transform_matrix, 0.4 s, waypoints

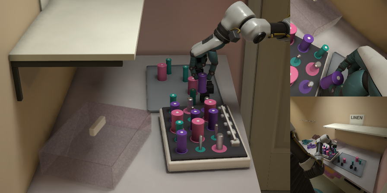R 380 -381 151, 0 0 -100, 79 -62 1, 14, tips 15 27 124, 15 65 125, 6 45 63, -10 42 56, -22 42 51. Base. Camera 1256 706 826, -46 -75 -47, -85 53 -3
matrix: 0.617 0.787 0.003 0.380 0.787 -0.617 -0.005 -0.381 -0.002 0.005 -1.000 0.151; gripper: 0.014; thumb: 0.015 0.027 0.124; index: 0.015 0.065 0.125; middle: 0.006 0.045 0.063; ring: -0.010 0.042 0.056; little: -0.022 0.042 0.051
base: 0.000 0.000 0.000

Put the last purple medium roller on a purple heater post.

matrix: 0.597 0.802 0.002 0.386 0.802 -0.597 0.004 -0.346 0.005 0.000 -1.000 0.151; gripper: 0.000; thumb: 0.016 0.040 0.121; index: 0.017 0.053 0.121; ring: -0.010 0.043 0.056; little: -0.021 0.041 0.051
